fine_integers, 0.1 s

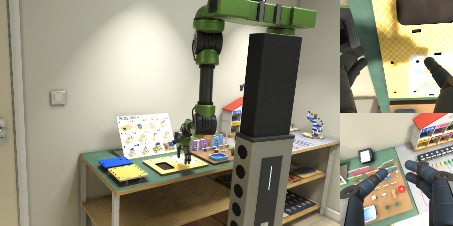R 547 -418 486, 79 -9 -61, -9 -100 2, 29, tips 0 -24 146, 12 22 147, -12 22 147. L 407 130 72, -1 0 -100, 100 -1 -1, 97, tips 0 57 146, 12 -57 147, -12 -57 147. Base. Camera -1068 953 680, 88 -43 -19, -43 -90 5
54713,-41757,48617,27617,-1149,13659,2899,0,-2367,14568,1151,2241,14659,-1152,2242,14659,40687,12956,7205,-22310,-22082,86,9669,0,5728,14582,1152,-5651,14687,-1152,-5651,14687,0,0,0

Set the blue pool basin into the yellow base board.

54695,-41777,48612,27626,-1143,13666,2915,0,-2393,14574,1152,2276,14668,-1151,2276,14668,40664,12939,7214,-22311,-22093,101,9734,0,5769,14597,1152,-5690,14692,-1152,-5690,14692,670,-4621,202
